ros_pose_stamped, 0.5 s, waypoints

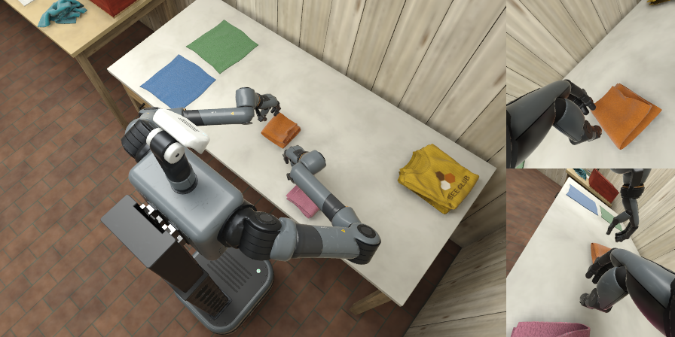R 469 -38 884, -1 0 -100, 40 91 0, 31, tips 17 23 124, 26 71 124, 6 70 125, -15 71 121. L 587 179 902, 0 1 -100, -99 17 1, 32, tips 17 -22 124, 26 -70 125, 6 -71 124, -15 -71 121. Base. Camera -95 -410 2230, 30 32 -90, 66 -75 -4
right_pose: {position: {x: 0.4695, y: -0.0379, z: 0.8845}, orientation: {x: -0.207, y: -0.978, z: -0.002, w: 0.004}}
right_gripper: {position: 0.0310}
right_thumb: {thumb_x: 0.0167, thumb_y: 0.0231, thumb_z: 0.1238}
right_index: {index_x: 0.0257, index_y: 0.0709, index_z: 0.1245}
right_middle: {middle_x: 0.0056, middle_y: 0.0703, middle_z: 0.1246}
right_ring: {ring_x: -0.0147, ring_y: 0.0710, ring_z: 0.1208}
left_pose: {position: {x: 0.5867, y: 0.1787, z: 0.9016}, orientation: {x: -0.644, y: 0.765, z: 0.004, w: 0.000}}
left_gripper: {position: 0.0320}
left_thumb: {thumb_x: 0.0167, thumb_y: -0.0222, thumb_z: 0.1235}
left_index: {index_x: 0.0257, index_y: -0.0704, index_z: 0.1248}
left_middle: {middle_x: 0.0056, middle_y: -0.0710, middle_z: 0.1244}
left_ring: {ring_x: -0.0147, ring_y: -0.0708, ring_z: 0.1208}
base: {forward: 0.0000, left: 0.0000, turn_left: 0.000}

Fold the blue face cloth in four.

right_pose: {position: {x: 0.4694, y: -0.0380, z: 0.8844}, orientation: {x: -0.207, y: -0.978, z: -0.002, w: 0.004}}
right_gripper: {position: 0.0314}
right_thumb: {thumb_x: 0.0168, thumb_y: 0.0227, thumb_z: 0.1238}
right_index: {index_x: 0.0256, index_y: 0.0711, index_z: 0.1245}
right_middle: {middle_x: 0.0056, middle_y: 0.0697, middle_z: 0.1240}
right_ring: {ring_x: -0.0148, ring_y: 0.0706, ring_z: 0.1208}
left_pose: {position: {x: 0.5864, y: 0.1786, z: 0.9018}, orientation: {x: -0.644, y: 0.765, z: 0.004, w: 0.000}}
left_gripper: {position: 0.0323}
left_thumb: {thumb_x: 0.0166, thumb_y: -0.0223, thumb_z: 0.1235}
left_index: {index_x: 0.0257, index_y: -0.0703, index_z: 0.1249}
left_middle: {middle_x: 0.0056, middle_y: -0.0718, middle_z: 0.1251}
left_ring: {ring_x: -0.0148, ring_y: -0.0712, ring_z: 0.1208}
base: {forward: 0.0000, left: 0.0000, turn_left: -0.032}
